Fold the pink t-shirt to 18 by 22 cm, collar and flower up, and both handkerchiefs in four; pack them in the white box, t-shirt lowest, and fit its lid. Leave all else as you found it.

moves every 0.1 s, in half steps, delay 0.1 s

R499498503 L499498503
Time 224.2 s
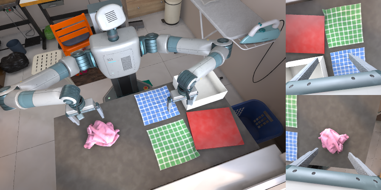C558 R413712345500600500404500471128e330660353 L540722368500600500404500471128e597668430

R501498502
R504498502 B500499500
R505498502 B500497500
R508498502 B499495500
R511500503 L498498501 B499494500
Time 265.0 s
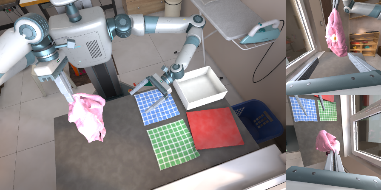C558 R424632331510594467505467406005e345607333 L481688358422521442440500580128e566661475

hold
hold
hold
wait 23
R497496499502512495500e496490505 L493504499500498500496
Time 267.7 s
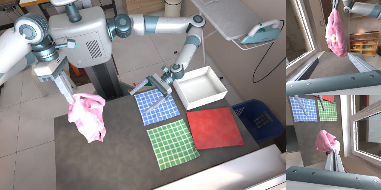C558 R424632331510594467505467406005e345607333 L481688358422521442440500580128e566661475

R498494497501526490500e485476511 L488508500500496500491
R497494495504536486500e478464517 L484512500500496500500
R497494495504536486500e477460520 L484514500500496500496
R497494495504536486500e478458522 L485514497500496500500e501518493
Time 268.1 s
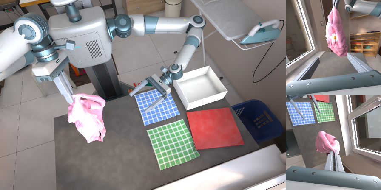C558 R424632330510594467492468406005e343604335 L480690358423521440439500579119e566662475

R499494494504536486500e479458523 L485514497500494500496e499520494
R499494494504538486500e480460525 L486514499e497520495
R497494495504538486500e484462525 L486514499500494500496e499516494
R496492493504538486500 L486514499e498518492
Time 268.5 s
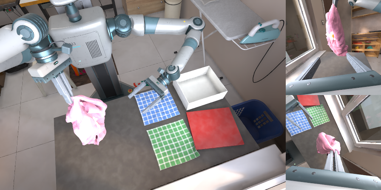C558 R425631329510594467468472410005e339596339 L478693357424520438437500577111e566665474

R496492493504538486500 L485512497499494498496
R498494492503538485500 L485514497
R498494492503538485500 L483514498500496500496
R496494493504538486500 L484514500500496500500
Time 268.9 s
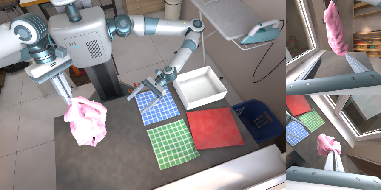C558 R424630327510594467446477419005e337592342 L475696356426521436434500575103e565667473

R497494495504538486500e500492504 L484514500500494500496
R497494495504538486500 L486514499
R499494494504536486500 L485512497500494500496
R496494493504536486500 L486514499
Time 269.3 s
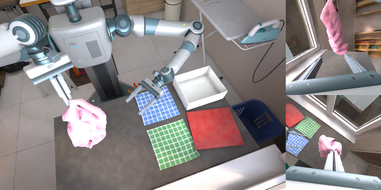C558 R425629326510594467426485434005e337591343 L473698356428520433432500573095e565668472

R496494493504538486500 L485512497500496500495
R497494495504538486500 L486514499500496500500
R499494494504538486500 L486514499500494500496
R499494494504538486500 L486514499
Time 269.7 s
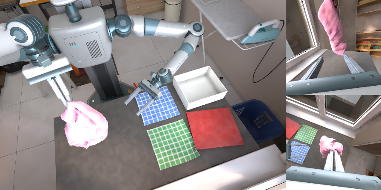C558 R424629324510594467412493453005e336590343 L470701355430520432430500572086e565669470

R497494495504538486500e501490506 L486514499499496498496
R497494495504536486500 L483514498499496498500
R496494493504536486500 L484514500500494500496
R496494493504538486500 L486514499502494499500
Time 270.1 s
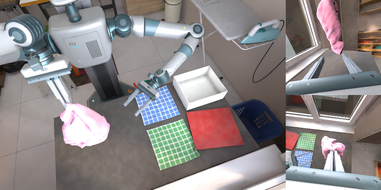C558 R425628322510594467403502477005e336588345 L468704355432520429428500569074e565670466

R496494493504538486500 L486516499502494499496
R499494494502538487500 L485514497
R499494494502536487500 L486514499500496500500
R498494497501524490500 L490508499
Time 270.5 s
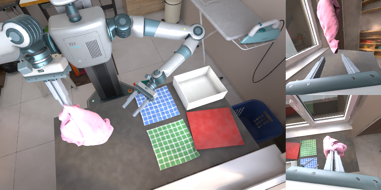C558 R425627321510594467400510498005e336588345 L466707354435521427426500567070e565669463

hold
hold
L497498502
hold
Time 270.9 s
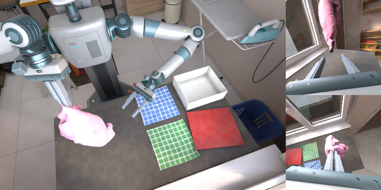C558 R425627320510594467401514508005e336587345 L465708354435521427425500566070e565670462

hold
hold
R497498502500502500500 L497496502
R498498504 L494494501
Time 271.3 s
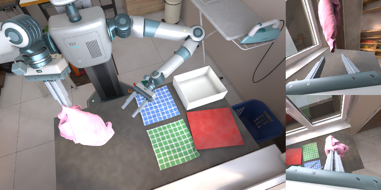C558 R425627320510594467401514508005e336587345 L465708354435521427425500566070e565670462

hold
R499498503500500500500
hold
hold
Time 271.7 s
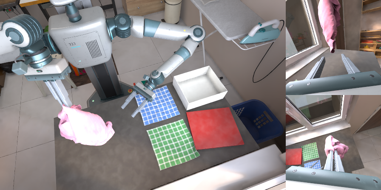C558 R425627321510594467401513508005e337587345 L464708354435521427425500566070e565669461

R497498502
hold
hold
hold
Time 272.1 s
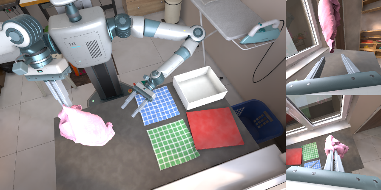C558 R425627321510594467401513508005e337587345 L464708354435521427425500566070e565669461

hold
hold
hold
hold
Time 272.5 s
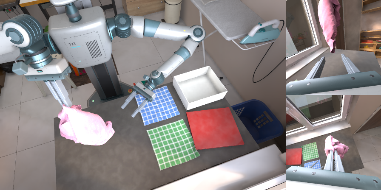C558 R425627321510594467401513508005e337587345 L464708354435521427425500566070e565669461

hold
hold
hold
hold
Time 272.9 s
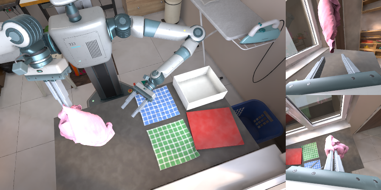C558 R425627321510594467401513508005e337587345 L464708354435521427425500566070e565669461

hold
hold
hold
hold
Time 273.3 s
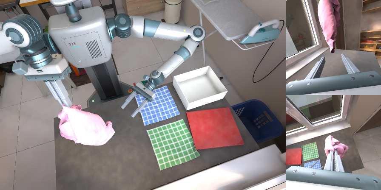C558 R425627321510594467401513508005e337587345 L464708354435521427425500566070e565669461

hold
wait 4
L483504482
L468508460
L456512447
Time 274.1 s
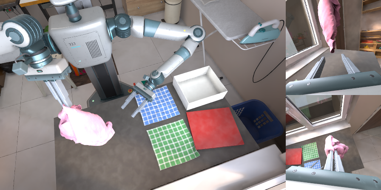C558 R425627321510594467401513508005e337587345 L464708353435521426425500566070e565669460

L456514442
L454514443
L455514445
L455512445
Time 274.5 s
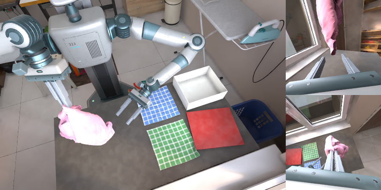C558 R425627320510594467401513508005e337587345 L456711342435520427425500566070e561672440

R497498502 L456512447
L458508450
L460508454
L459506456e471496429
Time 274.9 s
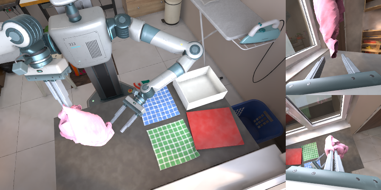C558 R425627320510594467401513508005e337587345 L449713333435521427425500566070e558674430

L460504458
L460502458
L461502460
L461504460
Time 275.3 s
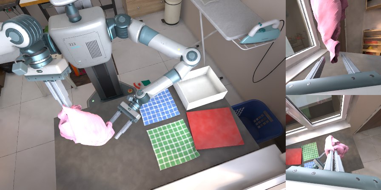C558 R425627320510594467401513508005e337587345 L442715325435521427425500566070e553673418

L463504463
L475502475
L487498489
L496498498
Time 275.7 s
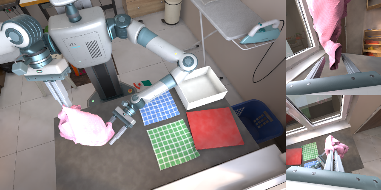C558 R425627320510594467401513508005e337587345 L436716318435521427425500566070e548674409

L498498501500500500486
hold
hold
hold
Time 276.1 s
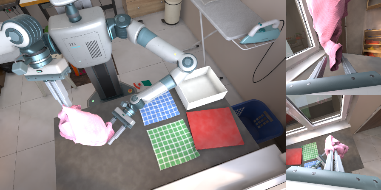C558 R425627321510594467401513508005e337587345 L436716318435521427425500566056e547673409

L499498503500500500486
hold
L498498504500500500486
hold
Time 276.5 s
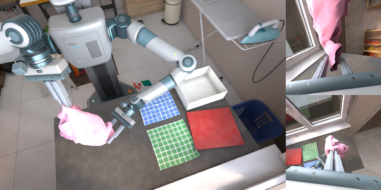C558 R425627320510594467401513508005e337587345 L436716318435521427425500566029e547674409

L498498501
hold
L498498501499500498490
L498498501499500498490
L497498502500500500496
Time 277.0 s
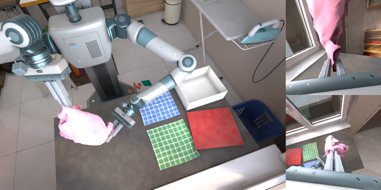C558 R425627320510594467401513508005e337587345 L436716318435521427425500566018e547673409

hold
hold
hold
L499498503500500500493
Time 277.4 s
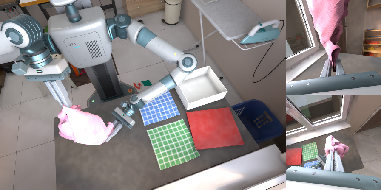C558 R425627320510594467401513508005e337587345 L435716318435521427425500566014e547673409

L499498503500500500493
L498498501500500500495
L498498501
hold
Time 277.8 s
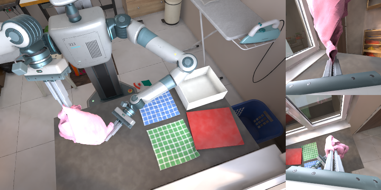C558 R425627320510594467401513508005e337587345 L436716318435521427425500566003e547673409

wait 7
L499498503
hold
hold
hold
R458508487 L479470507500510504500e498486492
R420518472 L461444513502522508500e499476489
R388524460 L446426519504530511500e499468487
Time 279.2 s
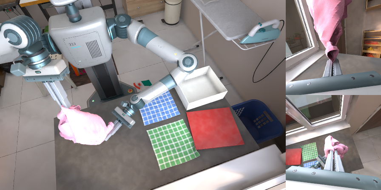C558 R422628319510594467401513508005e335587345 L434713319433520429427498568003e547673409

R380526458 L446428522507532508500
R386528461e402540502 L451434528507532505500
R392530464e407540507 L460438532510530501500
R399534468502498499500 L467446535511528499500
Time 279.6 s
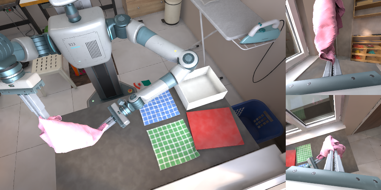C558 R401633311510594467401514508005e316595345 L425701322420519444442492581003e547666406

R404538472502494496500 L471452535511528496500
R409542473502490496500 L476460534514526492500e496462489
R413544476502490496500 L482464533515524489500e492456486
R415546477502490496500 L490470531514520485500e492444486
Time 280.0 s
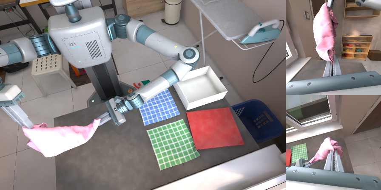C558 R384640306514594469401516504005e299604346 L420693328412525459455487588003e547658404

R417546480502490495500 L495476532515518482500e490434487
R423548482502490495500 L501478530516516479500e488426486
R434550485503490494500 L506482527518514478500e483418487
R456556491504488495500 L513484523516510475500e484410493
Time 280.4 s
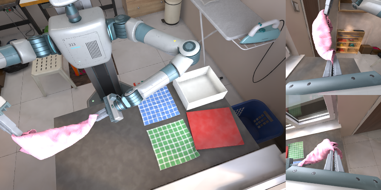C558 R368650301519594472402519497005e282617351 L420688334413540473464482591003e545641402

R475564496506488494500 L521488520515506473500e478408494
R494566501506488494500 L529486515515502471500
R506568506505488493500 L536486512515498471500
R512566509505488493500 L542486509515494469500
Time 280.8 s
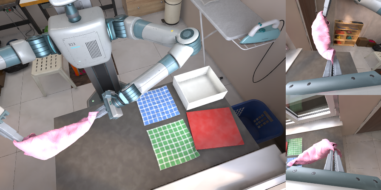C558 R365661300524594476403522491005e277623353 L423687336419555479463480591003e542628402

R517564509505488493500 L544486505514492467500
R523554508505488493500 L550484499511488466500e470414512
R530548508504488491500 L555482496510486465500
R534538508504488491500e507518489 L562478495508482466500
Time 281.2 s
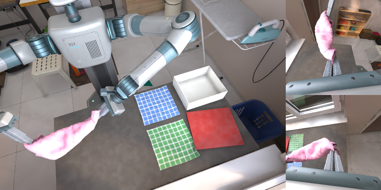C558 R368672301530594481405527485005e275630352 L431684336433571480454481587003e537611404

R537534509504488491500e509514488 L567472492506478467500e464416525
R539530508504488491500 L569466488506472467500e467424528
R539530508503490489500 L573462486504470466500e469434527
R536528507503490489500 L576454484502468467500e476444527
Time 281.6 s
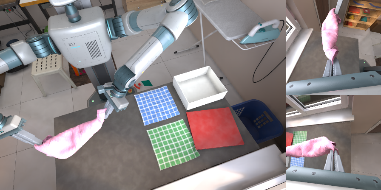C558 R375679302536592487408533479005e277633351 L443680334452584475439488578003e532596409

R532526507502490492522 L573452486499466470500e482456524
R525518507502492495500 L551456489504462482500e484468516
R517510506501496497534 L527464491507460496500e480472509
R509504504 L508468493510460506500
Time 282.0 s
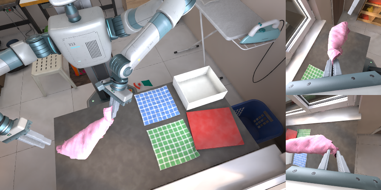C558 R380684303541591490411537474054e278636349 L455671331472591468420497560003e527586414

R502500503500500500526 L501470493510460510500
R496496505 L499468494511460512500e488488500
R489494509 L500470496510460513500e496498498
R477488513 L500468496510460513500e495496498
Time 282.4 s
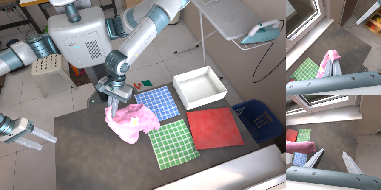C558 R380684304541591490411537474080e278636349 L454666330474591468408488538003e525582415

R467484519 L501468497510460513500
R454480524 L498466497510460513500
R446480526 L496466498509460511500
R442478528 L498468497509460511500e484486500
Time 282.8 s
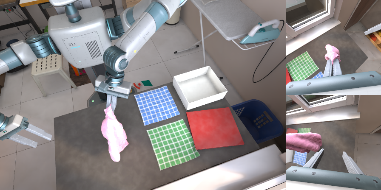C558 R374682306541591490411537474080e274636353 L454661329475591467404480517003e523580416

R442478528 L499468498509460511500e492494498
R443476530 L501468497510460513500
R447478528 L501468497510460513500
R465484520 L500468500510460513500e488490500
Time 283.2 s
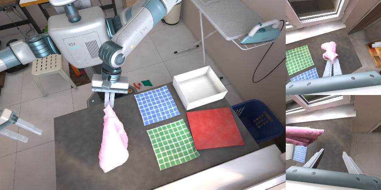C558 R362677311541591490411538474080e264637362 L454655328477591467405472488003e520577417

R484492512 L498466501509460511500e493496499
L497464499507460512500
L500466500508460514500
L498466501508460514500e489490501
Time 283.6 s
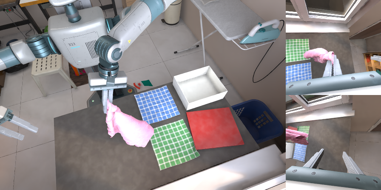C558 R360677313541591490411538474080e263638363 L453649327478591466414466463003e519575418

L497466502508460514500e494494497
L497466502507460512500e490492499
L498466501507460512500
L498466501508460514500e487490501
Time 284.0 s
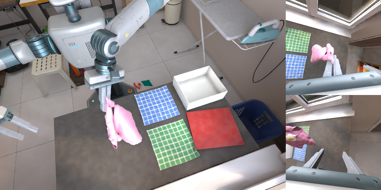C558 R360677313541591490411537474080e263637363 L453643327479592465428462442003e517573419

L497464502508460514500e492496498
L498466504508460514500e491494500
L498466504508458514500e486488503
L498464504506458515500e488490502
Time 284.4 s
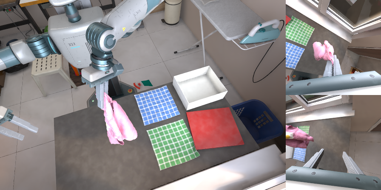C558 R360677313541591490411537474080e263638363 L452637327480592465449460424003e515571420

L496464505505460513500e493494499
L496464505505460513500e491494500
L496464505506460515500e492496498
L497464506506460515500e494498497
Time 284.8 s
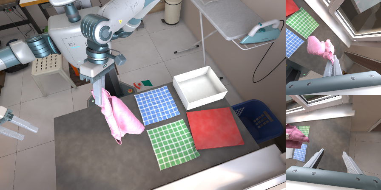C558 R360677313541591490411537474080e263637363 L451632327482591464470459414003e514570421

L495464507506460515500
L497464506506460515500
L495464507506460515500e486490503
L495462507506460515500e492496498
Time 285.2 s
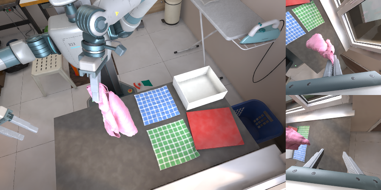C558 R360677313541591490411537474080e263638363 L450625328482591463500462407003e512568422

L495462507504460516500
L495464507504460516500
L494466510503462514500
L495476507503474510500
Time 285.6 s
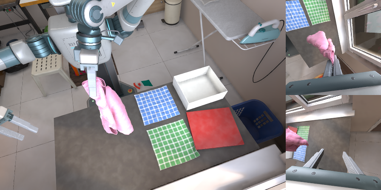C558 R360677313541591490411537474080e263637363 L449620328483591462523466409003e510567423

L498486505
hold
hold
hold
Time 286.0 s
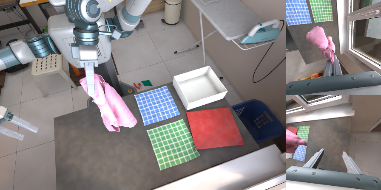C558 R360677313541591490411537474080e263637363 L448617329483591461532468411003e509565425

hold
hold
L503498505
R504496502
